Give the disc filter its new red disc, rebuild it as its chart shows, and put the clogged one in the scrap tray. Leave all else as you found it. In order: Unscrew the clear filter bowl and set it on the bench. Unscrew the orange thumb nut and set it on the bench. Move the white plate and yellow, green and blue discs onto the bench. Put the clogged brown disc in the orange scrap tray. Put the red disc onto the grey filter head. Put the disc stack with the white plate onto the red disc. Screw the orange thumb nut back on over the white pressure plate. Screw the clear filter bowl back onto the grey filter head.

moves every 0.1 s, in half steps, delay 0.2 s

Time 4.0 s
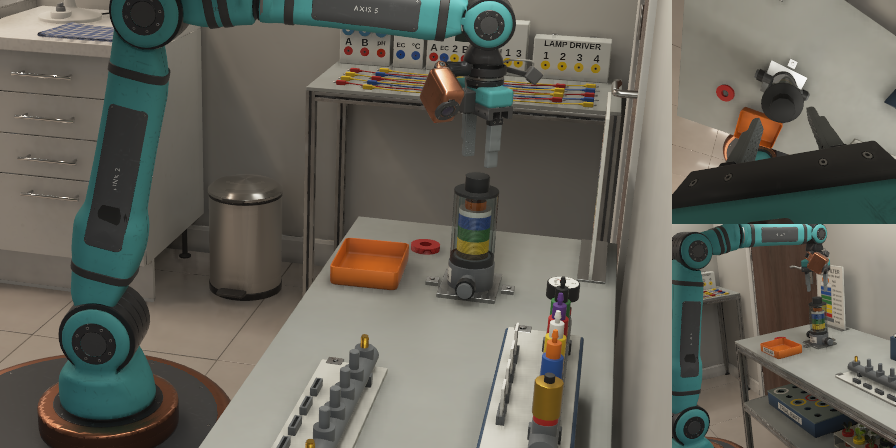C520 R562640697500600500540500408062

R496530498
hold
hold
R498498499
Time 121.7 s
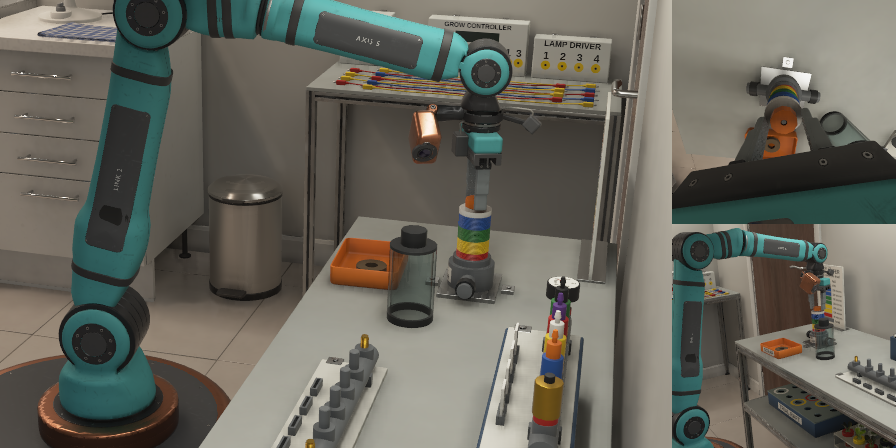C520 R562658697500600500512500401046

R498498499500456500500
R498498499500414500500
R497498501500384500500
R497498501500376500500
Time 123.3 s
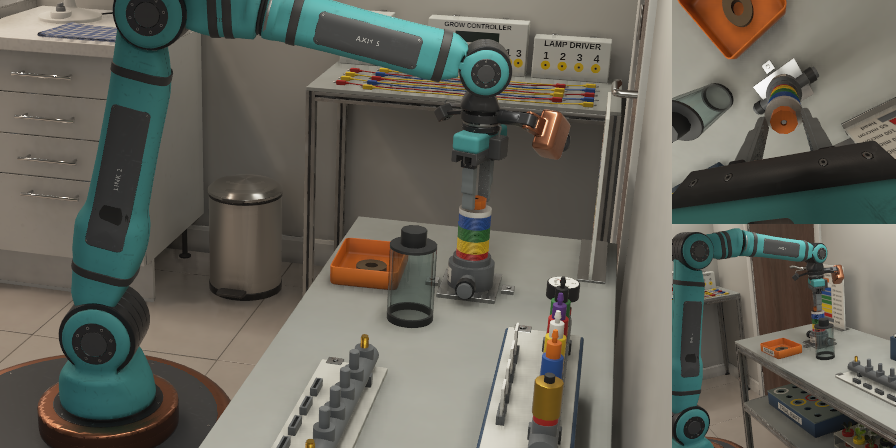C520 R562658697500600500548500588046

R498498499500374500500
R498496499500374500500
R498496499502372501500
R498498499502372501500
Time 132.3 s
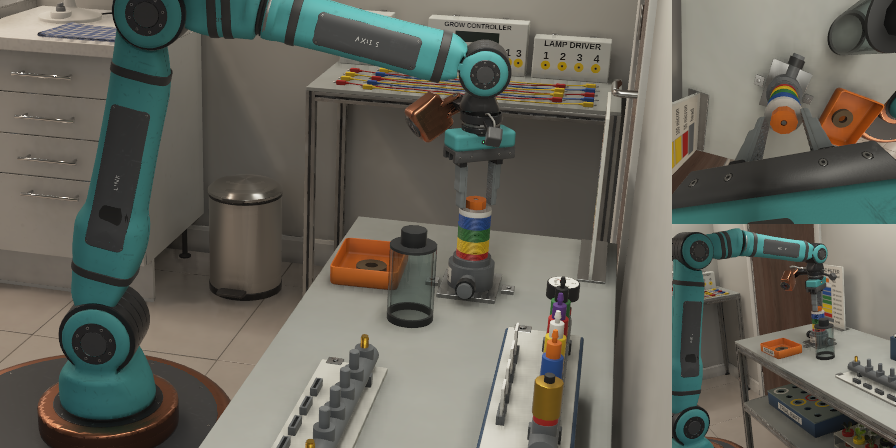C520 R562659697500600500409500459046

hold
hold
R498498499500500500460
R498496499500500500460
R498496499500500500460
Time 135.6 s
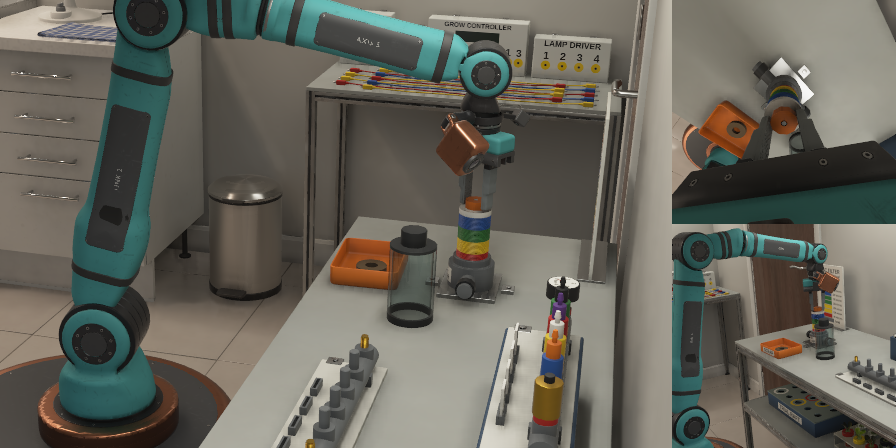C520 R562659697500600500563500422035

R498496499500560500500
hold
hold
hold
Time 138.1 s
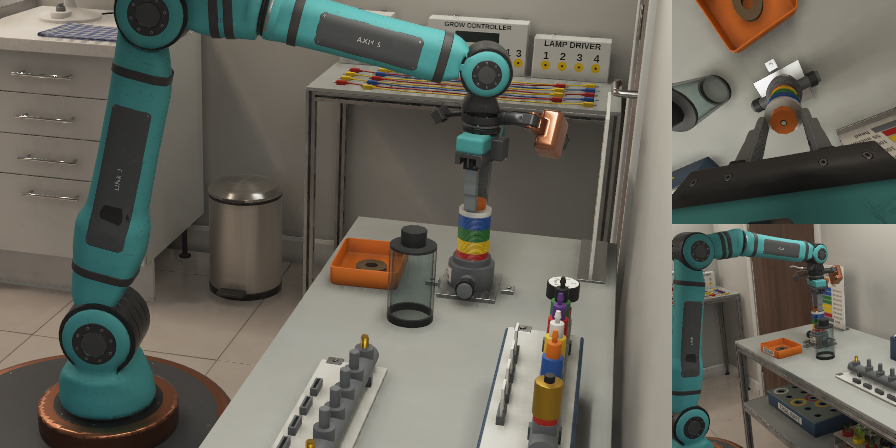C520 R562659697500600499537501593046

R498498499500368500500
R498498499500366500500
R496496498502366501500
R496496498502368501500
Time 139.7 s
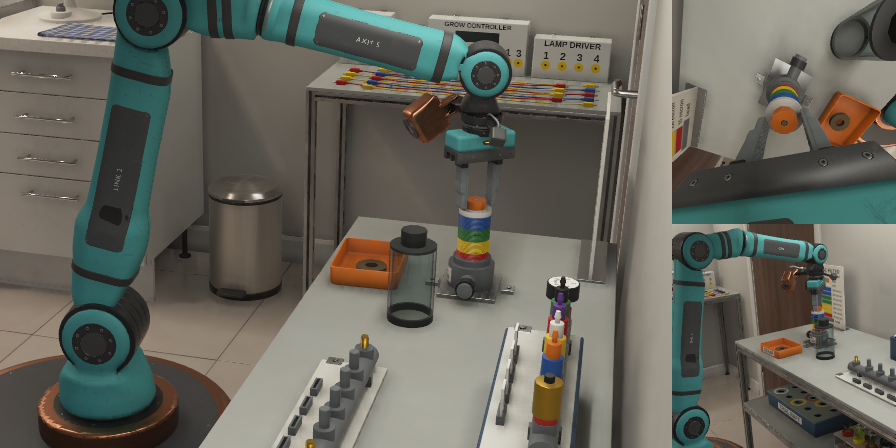C520 R562659697500600500409500459046

R498498499500500500490
R498498499500524500490
R498498499500564500490
R498498499500600500500
R498498499500618500500
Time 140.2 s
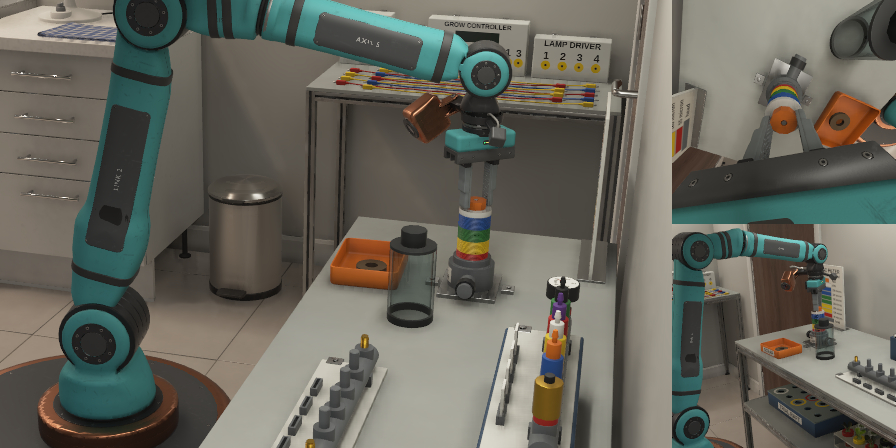C520 R562659697500600500407500462033

R498498499500622500500
R498498499500622500500
R498498499500622500500
R498498499500622500500
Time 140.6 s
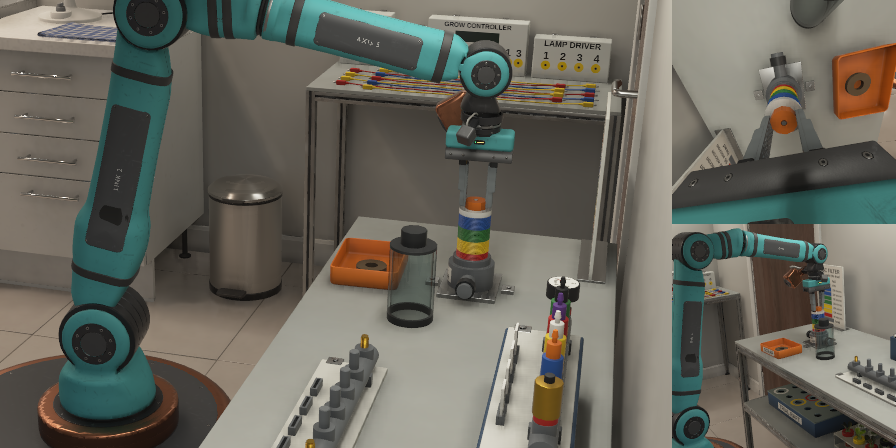C520 R562659697500600500404500528032

R498498499500624500500
R498498499500624500500
R498498499500622500500
R498498499500622500500
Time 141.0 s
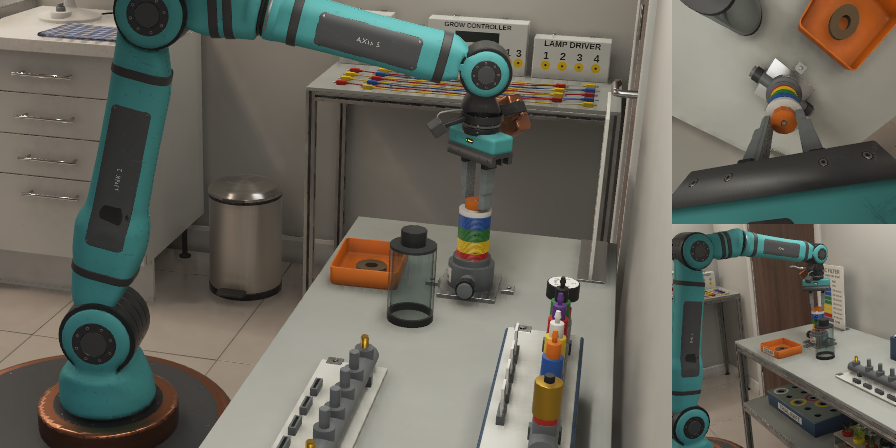C520 R562659697500600500451500587032

R498498499500622500500
R498498499500622500500
R498498499500622500500
R498498499500622500500
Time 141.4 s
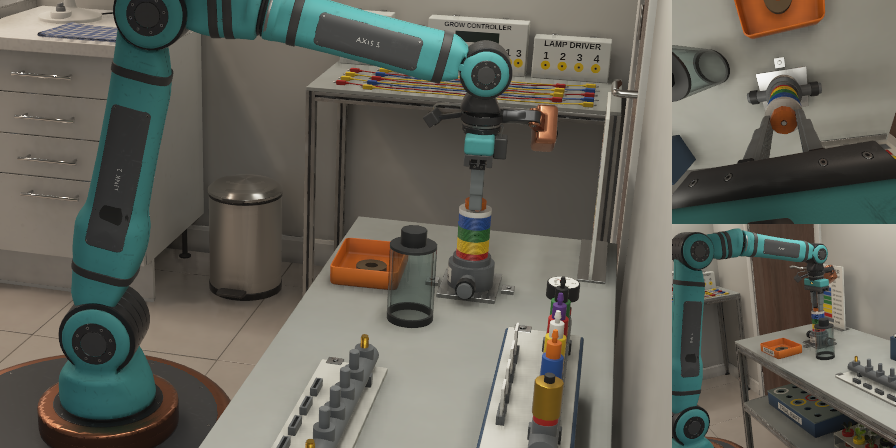C520 R562659697500600500525500597032

R498498499500624500500
R498498499500624500500
R498498499500622500500
R498498499500622500500
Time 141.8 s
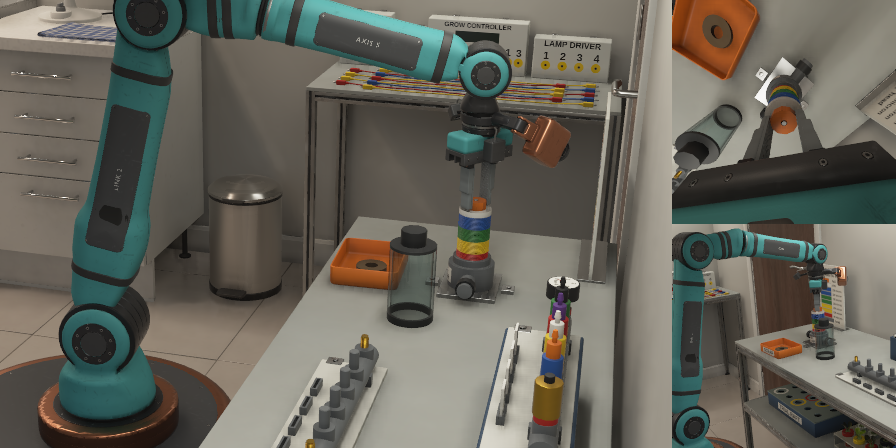C520 R562659697500600500586500552032

R498498499500622500500
R498498499500622500500
R498498499500622500500
R498498499500622500500
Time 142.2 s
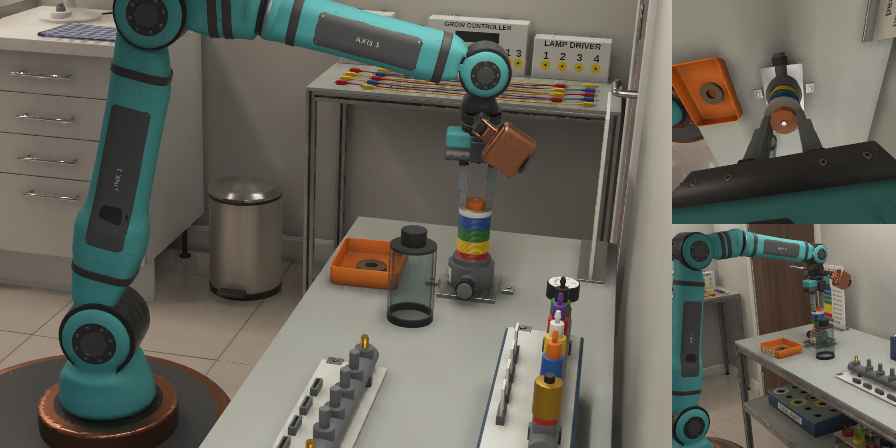C520 R562659697500600500597500477032

R498498499502602501500
R498498499502564501490
R498498499500528500490
R498496499500508500490
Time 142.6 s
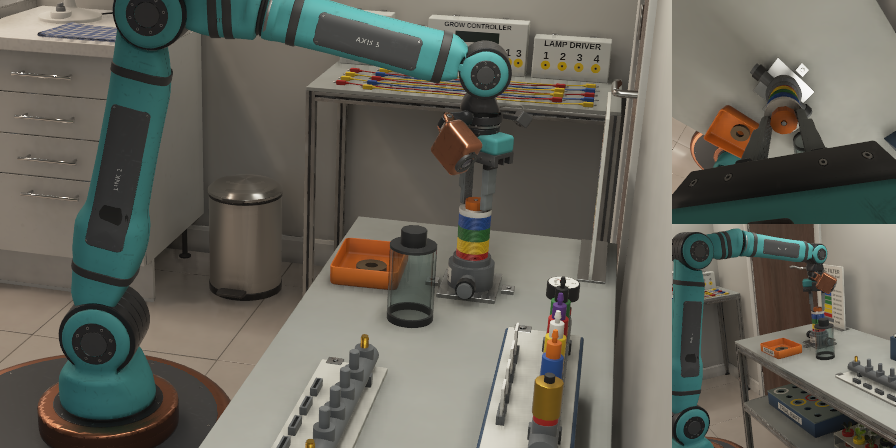C520 R562659697500600500559500419036

hold
hold
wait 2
R498496499500500500527
hold
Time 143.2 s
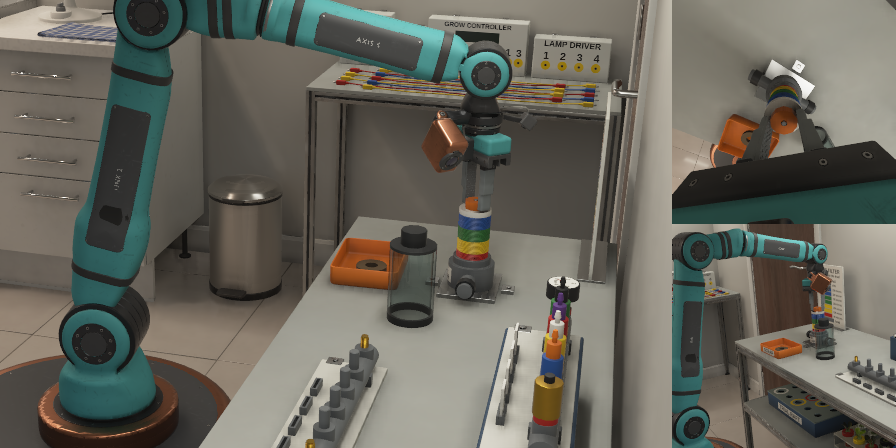C520 R562659697500600500549500413035

hold
hold
R496484498
R496460498500498500500
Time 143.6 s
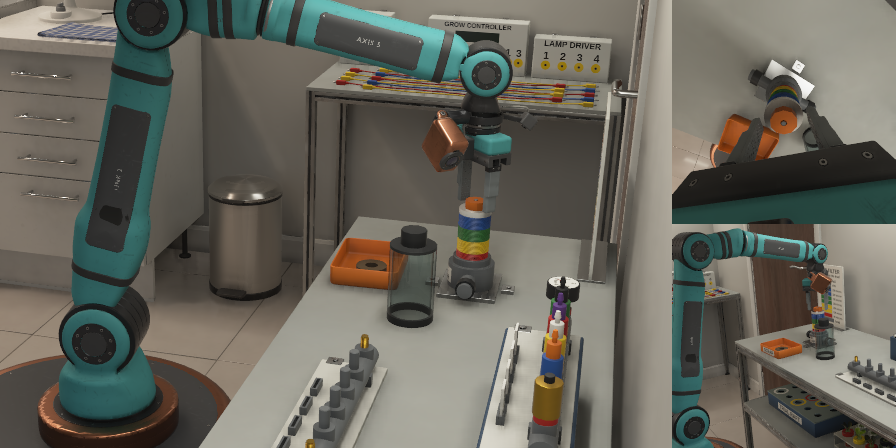C520 R562659697500600500549500413062

R489442491500480500500
R477440477500450500500
R466452463500420500500
R457468453500400500500
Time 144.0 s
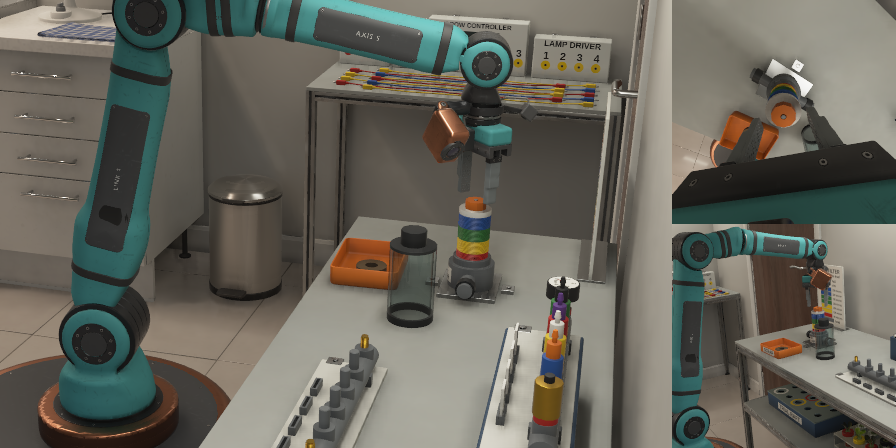C520 R562654697500600500552500414062

R454480450500392500500
R453488447500388500500
R453488447501388498500
R452488449501388498500
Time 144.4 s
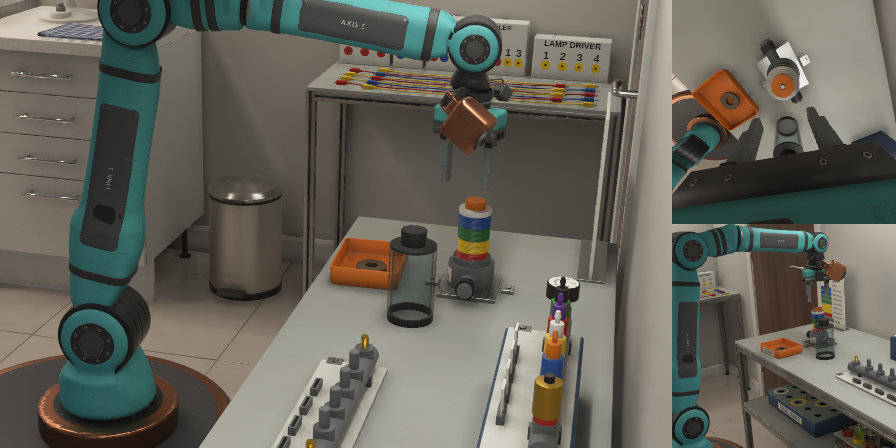C520 R555647689499600500589501455062

R452488449499388497500
R454488450498388499500
R454486450498388499500
R454488450500386500500
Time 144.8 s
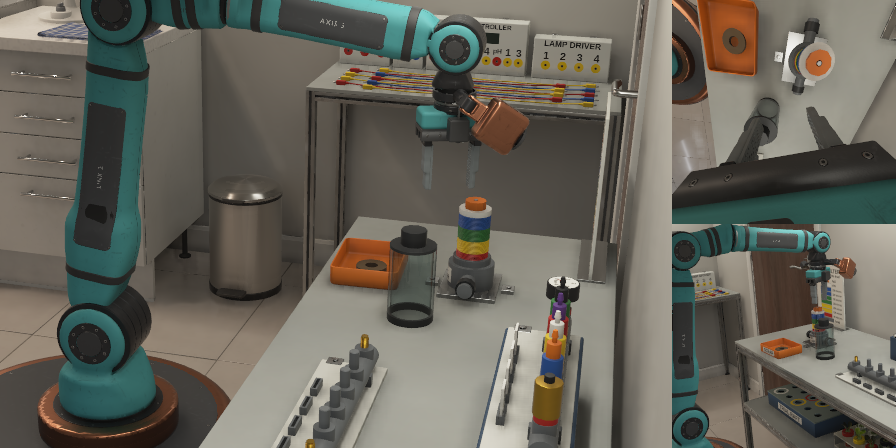C520 R547646680500600501597500524062

R452488449500386500500
R452492449500388500500
R460508456500404500500
R470532468500430500500
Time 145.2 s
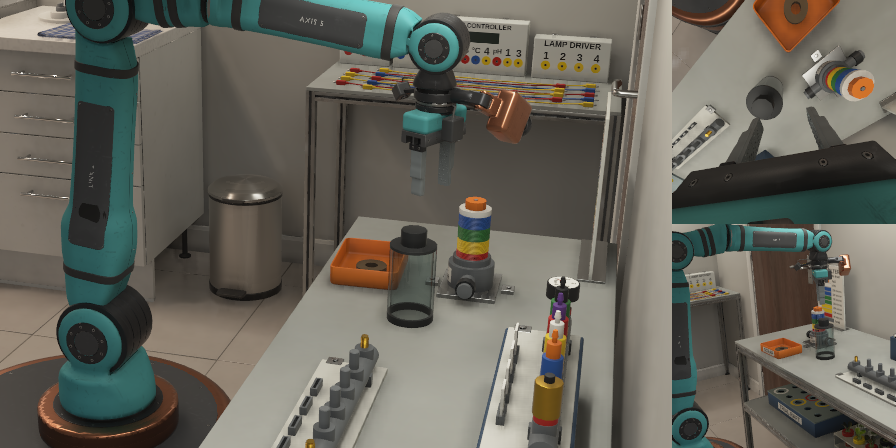C520 R539644671500600500558500582062

R482548481500458500500
R491548492
R496534498500494500500
hold
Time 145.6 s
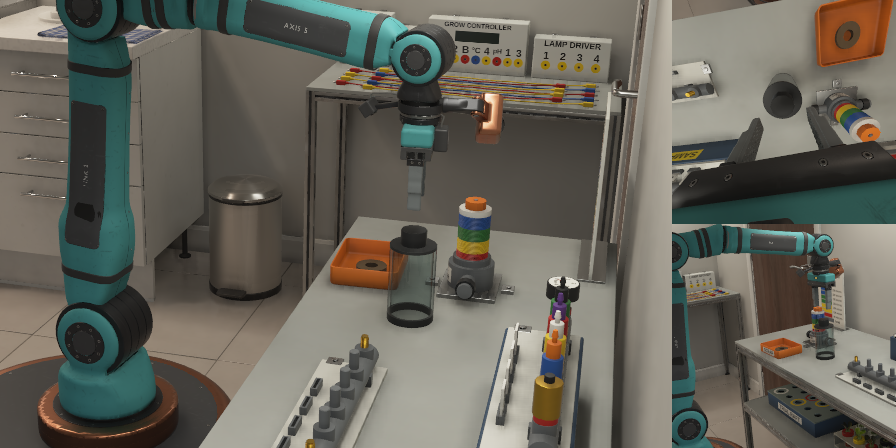C520 R533648664500600500513500599062

hold
hold
hold
hold
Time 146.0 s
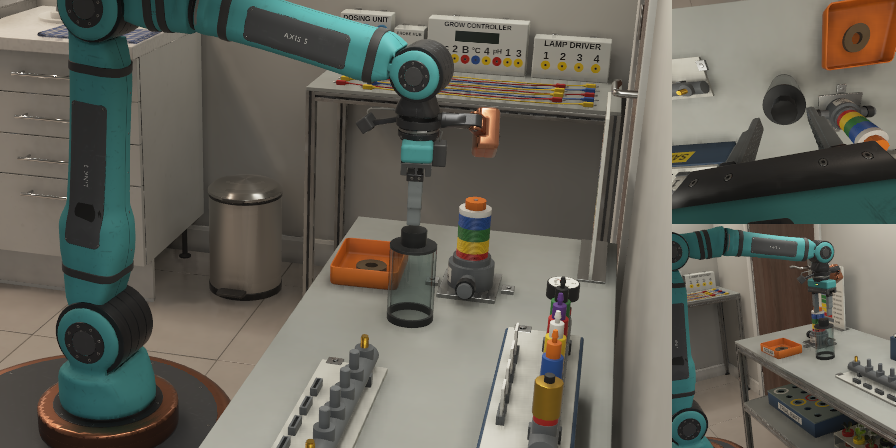C520 R533653664500600500510500599062

R500516500500494500500
R500532500500488500500
R500542500500488500500
R500538500
R497532501
R498524499
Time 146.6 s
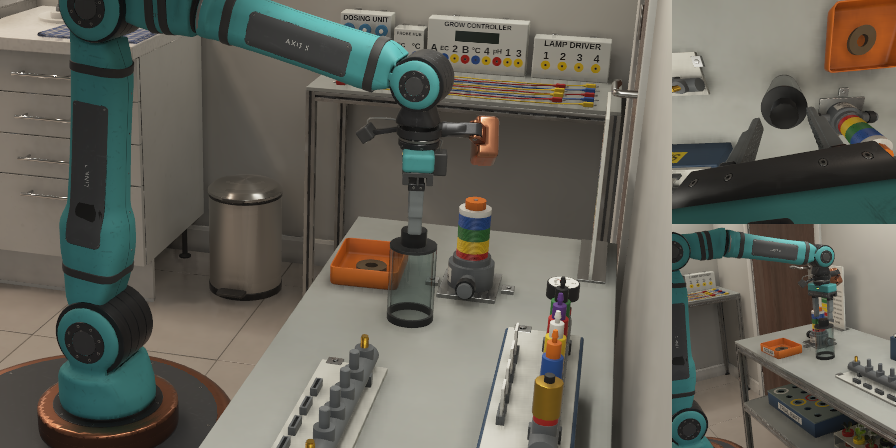C520 R534658664500600500505500600062

R497514501
hold
hold
hold
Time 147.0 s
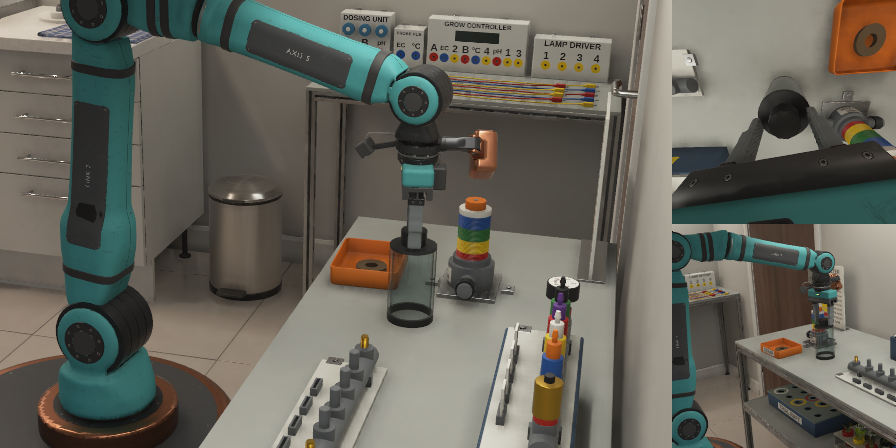C520 R533663664500600500504500600062

R498498499498500499460
R498498499498500499460
R497496501500500500460
R499496502
hold
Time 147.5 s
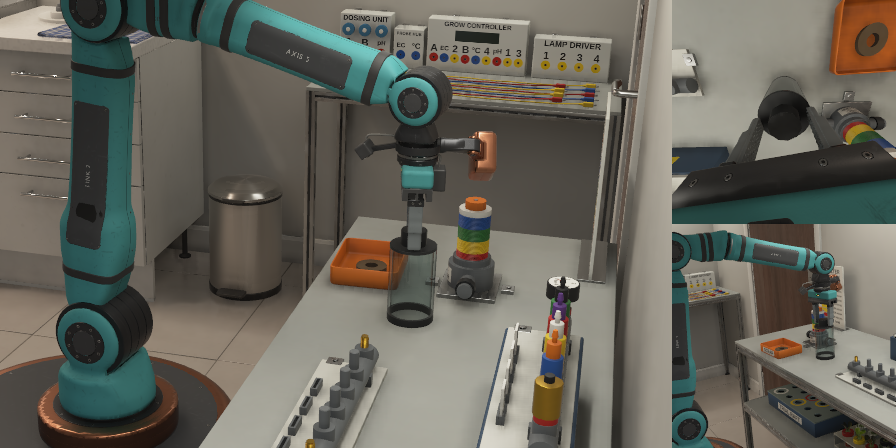C520 R533663664500600500504500600062

hold
R498498499500500500460
R498498499501500498490
R498494499500498500490
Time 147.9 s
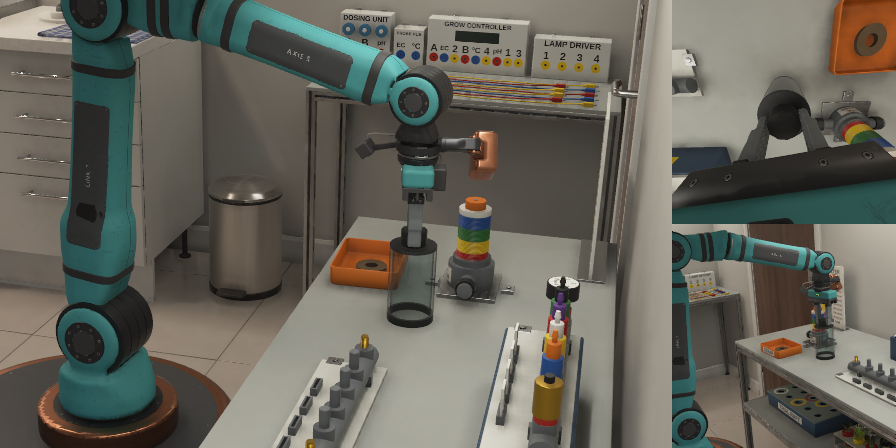C520 R533663664500600500504500600041

R497476501500488500490
R499448502500474500500
R499416502501450498500
R501394503500426500500
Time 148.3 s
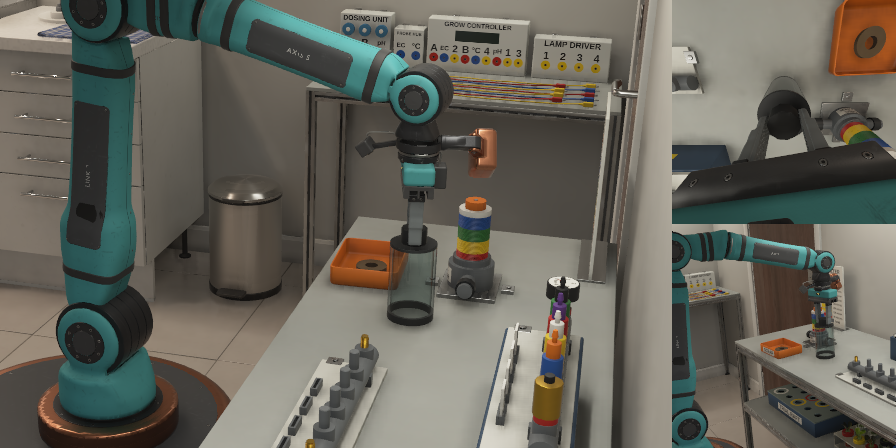C520 R534661664500600500500500600041

R505384509500406500500
R512382518500394500500
R521392527500388500500
R529404534500384500500
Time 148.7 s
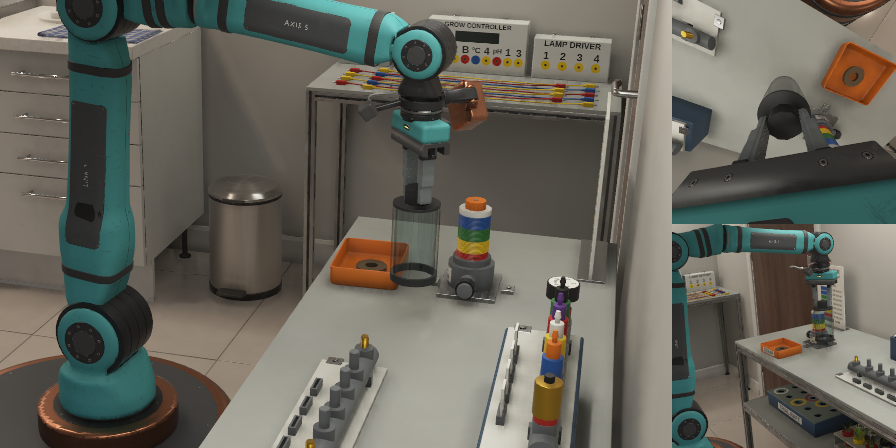C520 R534643665500600500454500589041

R535420544500384500500
R541432551500384500500
R547444558500384500500
R552454562500384500500
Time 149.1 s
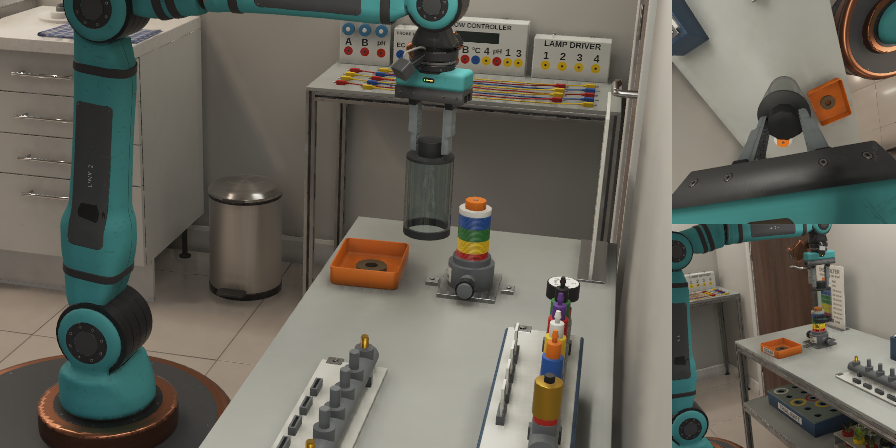C520 R540626671500600500407500536041

R552460566500384500500
R554462567500384500500
R556462568500382500500
R554466567500384500500
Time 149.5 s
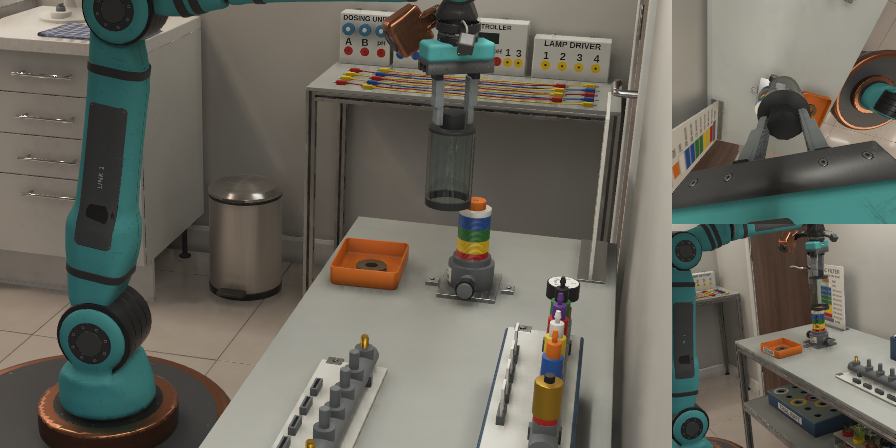C520 R549618682500600500407500464041

R550484561500394500500
R541506551500410500500
R527530533500442500500
R511542516501472498500
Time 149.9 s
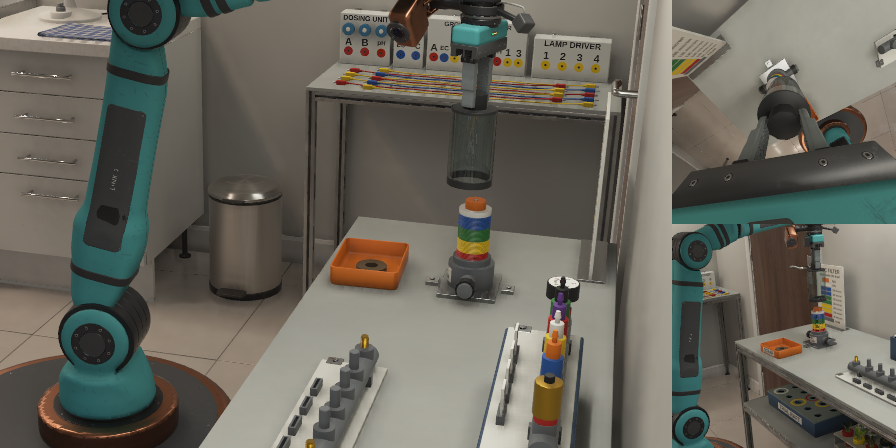C520 R559614694499600500452500412041

R500532504
hold
hold
hold
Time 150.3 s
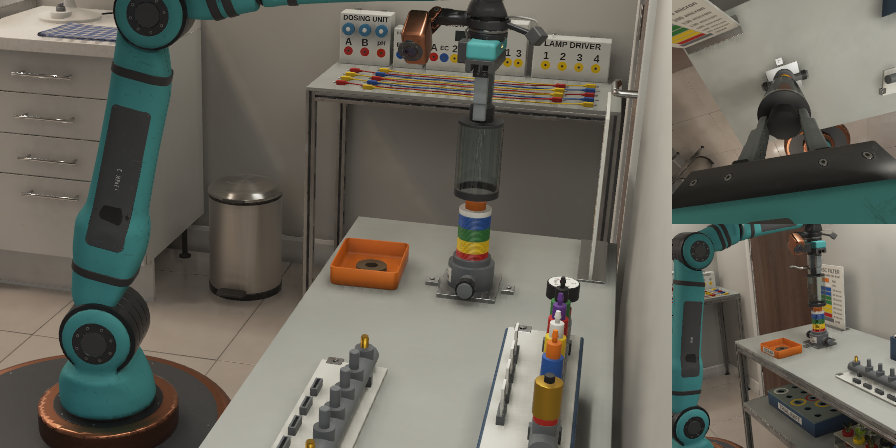C520 R562620697500600501469501405041

R498514499
R498536499
R498564499
R496582498
R496592498
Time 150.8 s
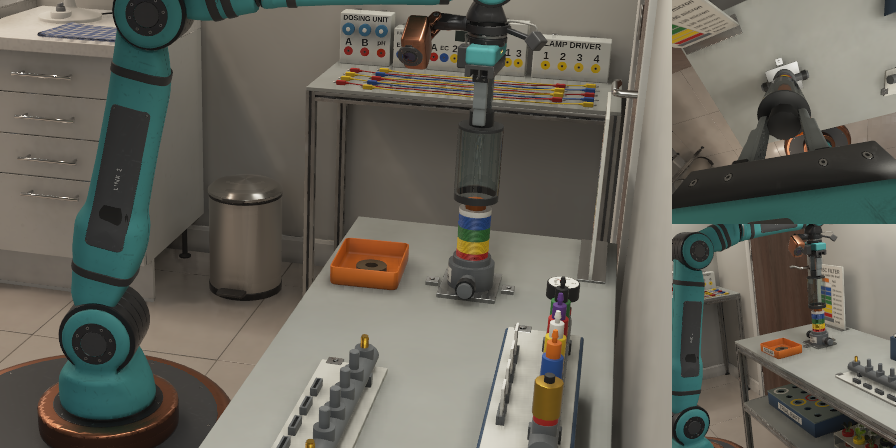C520 R562623697500600501469501405041

R496590498
R498572499
R498552499
R498532499
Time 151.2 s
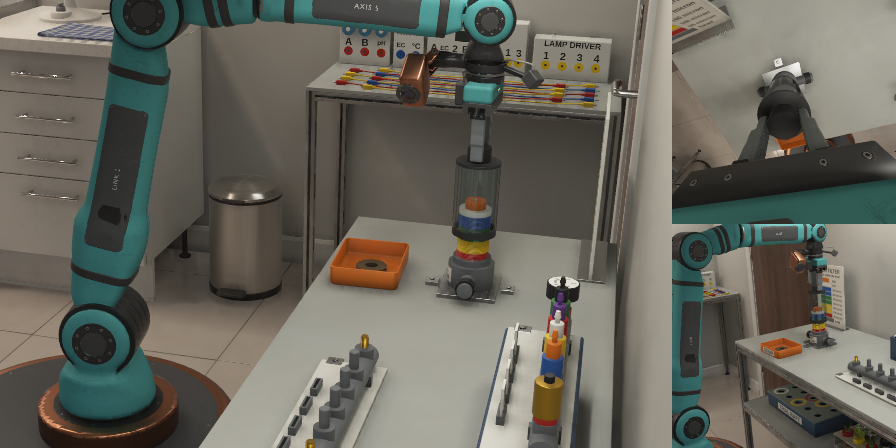C520 R562640697500600501469501405041

R496522498
hold
R497504501
hold
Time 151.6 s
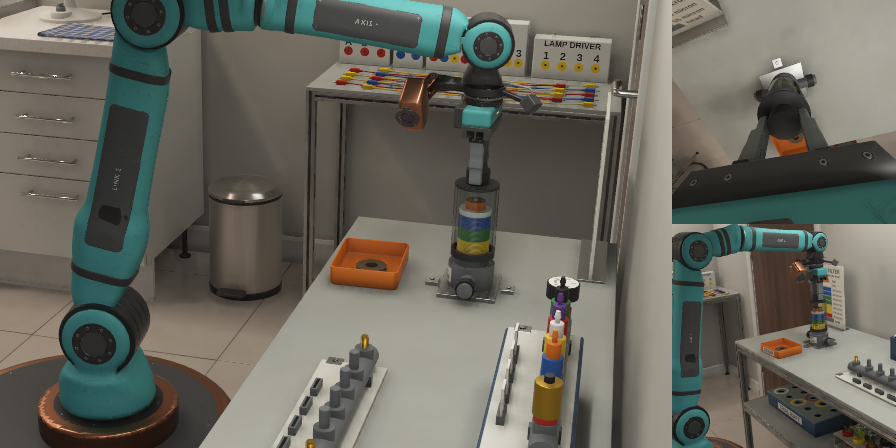C520 R562648697500600500469500405041

hold
R498500499500546500500
R498502499500592500500
R498502499500626500500
R498502499500632500500
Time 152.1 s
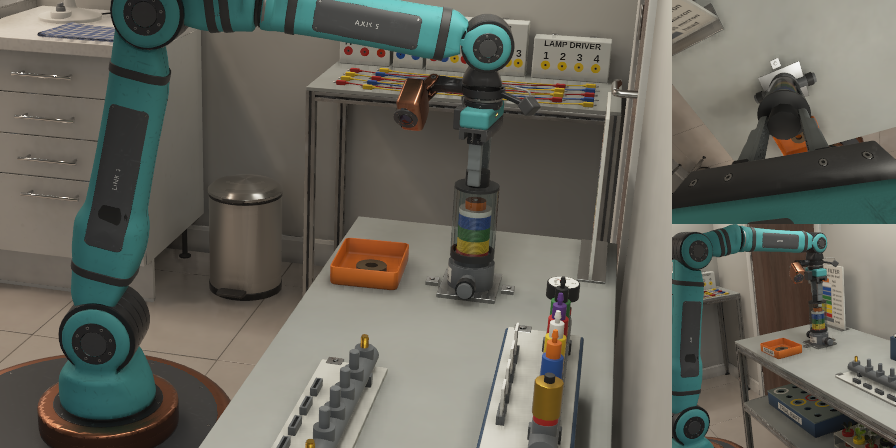C520 R562648697500600500455500411041

R498502499500634500500
R498502499500634500500
R498502499502634501500
R498502499502634501500
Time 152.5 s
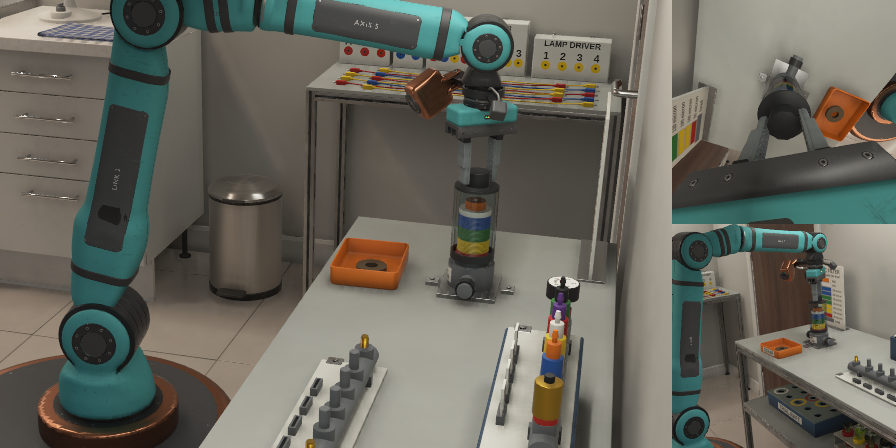C520 R562648697500600500404500472041

R498502499502634501500
R498502499502634501500
R498502499502634501500
R500502500502634501500
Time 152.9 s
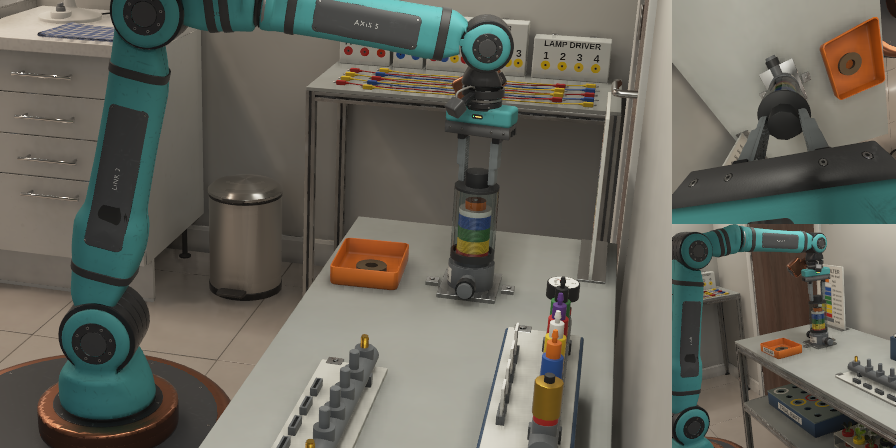C520 R562648697500600500415500552041

R500502500503634499500
R500502500503634499500
R500502500501634498500
R500502500501634498500
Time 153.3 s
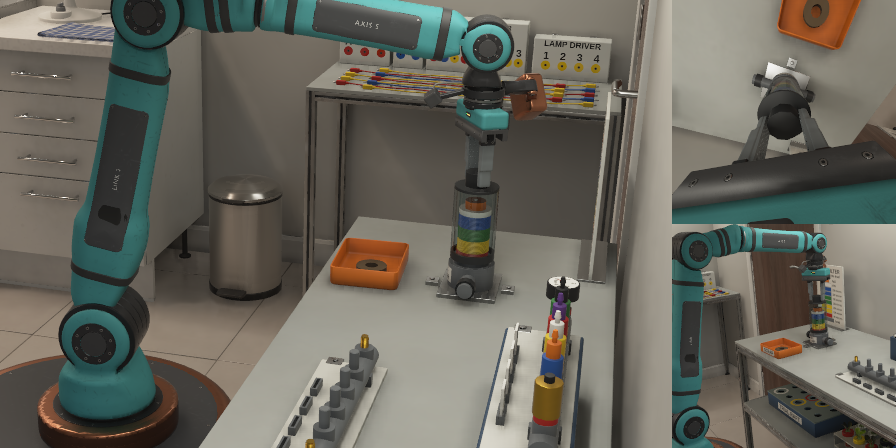C520 R562648697500600499481501598041

R500502500501634498500
R500502500501634498500
R498502499501634498500
R499502497501634498500
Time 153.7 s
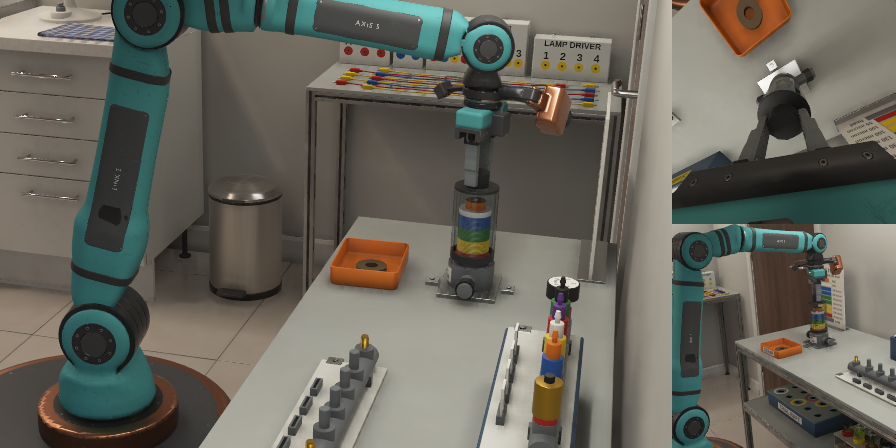C520 R562648697499600500560501580041

R499502497501634498500
R499502497501634498500
R498502499501634498500
R498502499500634500500
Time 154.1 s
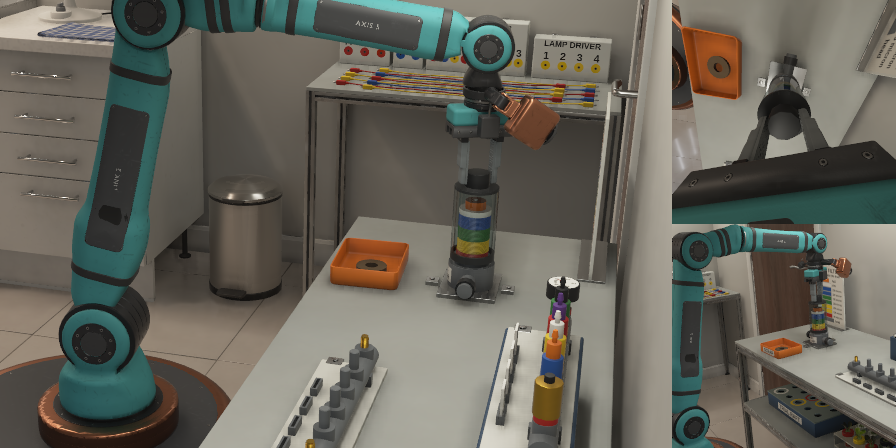C520 R562649697499600500600501509041

R498502499500634500500
R498502499500634500500
R498502499500634500500
R498502499500626500500
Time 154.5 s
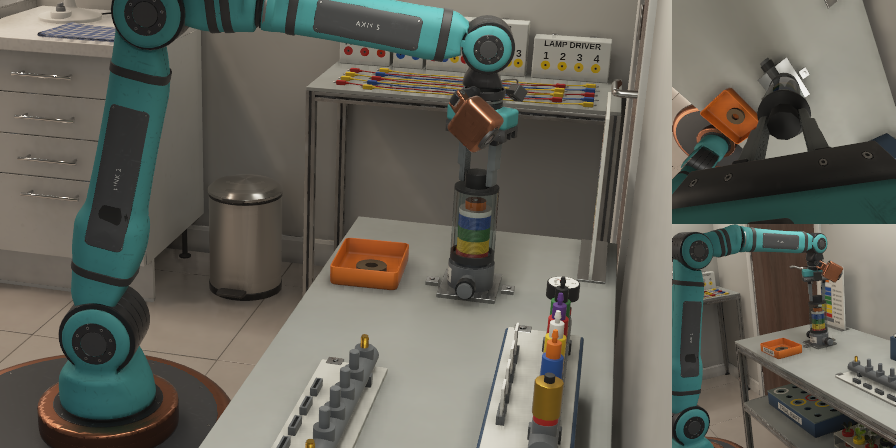C520 R562649697500600500574501433041

R498502499500588500500
hold
hold
hold
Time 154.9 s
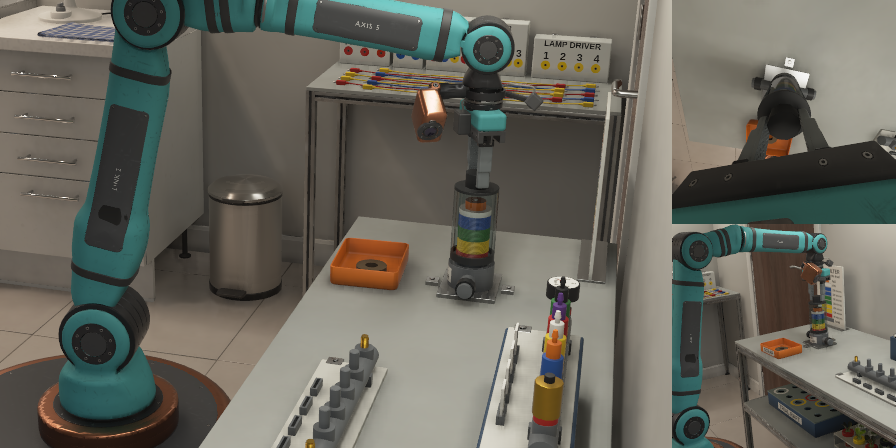C520 R562649697500600500516500401041

hold
R498502499500502500511
hold
hold
hold
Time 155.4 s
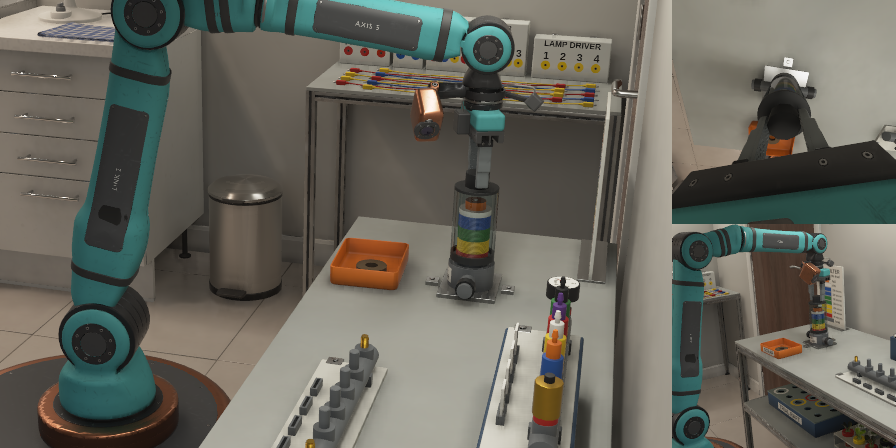C520 R562649697500600500513500401047

R496496498500476500500
R496496498500436500500
R498496499498400499500
R498496499498382499500
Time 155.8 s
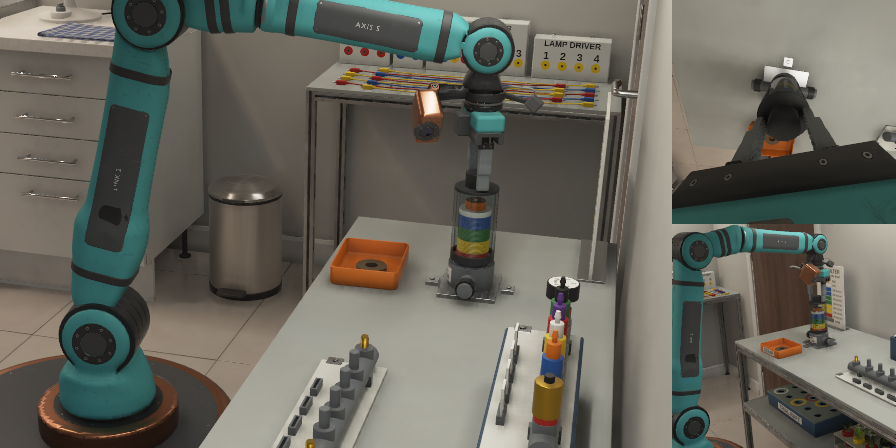C520 R562649697500600500516500401052

R497496501500376500500
R497496501500376500500
R498496499501376498500
R498496499501376498500
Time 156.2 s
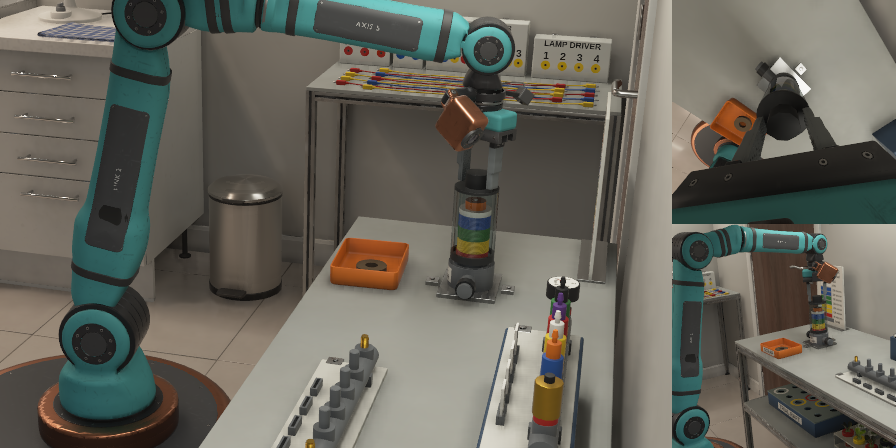C520 R562649697499600500574500433052

R496496498501376498500
R498496499500378500500
R498496499501378498500
R498498499501378498500
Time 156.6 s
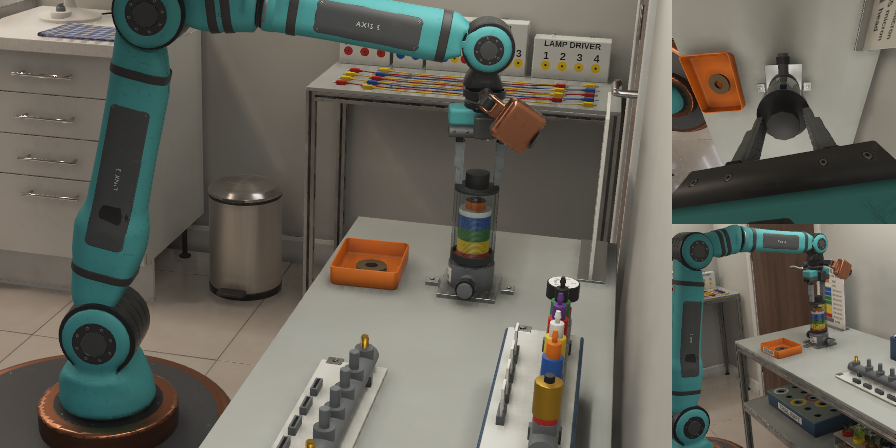C520 R562649697499600500600501505052

R496498498501376498500
R496498500501376498500
R497496501500376500500
R498496499500378500500
